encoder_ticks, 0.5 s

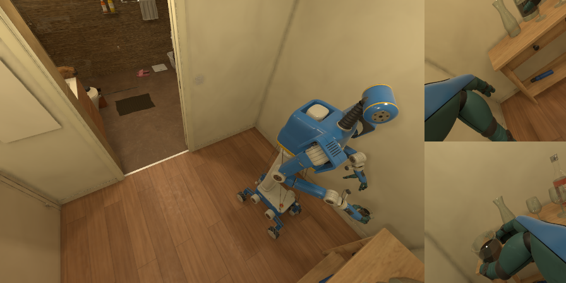R joints -22 10 -21 126 9 -27 73, 461 -60 1006, 49 82 -30, 86 -51 0, 42, tips 15 15 125, 21 72 125, 5 73 126. L joints -22 23 -26 144 -7 -82 29, 338 163 933, 0 0 -100, -100 0 0, 96, tips 15 12 123, 21 -106 124, 4 -106 125. Torso joints 734. Base. Camera 116 -1037 2065, -48 41 -77, 61 79 4
1794,2164,1804,3487,2151,1746,2875,42,15,15,125,21,72,125,5,73,126,1801,2305,1747,3682,1966,1121,2377,96,15,12,123,21,-106,124,4,-106,125,734,0,0,2048

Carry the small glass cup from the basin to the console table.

1792,2165,1804,3489,2151,1746,2876,27,18,32,122,21,61,122,4,66,123,1800,2304,1745,3683,1964,1121,2378,96,15,12,123,21,-106,124,4,-106,125,734,70,53,2046
